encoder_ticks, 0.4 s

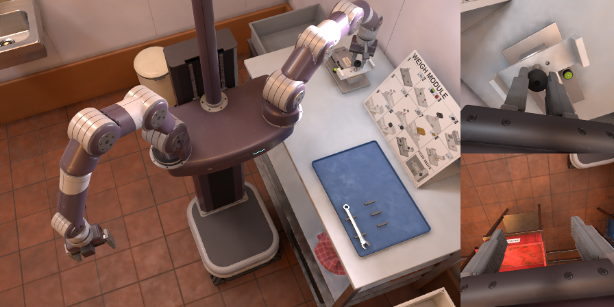R joints 60 13 39 95 0 33 -60, 237 -498 244, 0 0 -100, 0 100 0, 94. L joints 116 61 20 54 0 46 24, -170 649 129, 1 -1 -100, -64 -77 1, 28. Torso joints 888. Base. Camera 777 -224 1496, -48 15 -87, 37 93 -4
2732,2198,2488,3134,2048,2420,1364,94,3373,2738,2278,2663,2046,2569,2317,28,888,0,0,2048

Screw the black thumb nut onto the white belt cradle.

2732,2197,2489,3135,2048,2419,1364,94,3373,2767,2278,2646,2046,2556,2317,0,888,0,0,2048
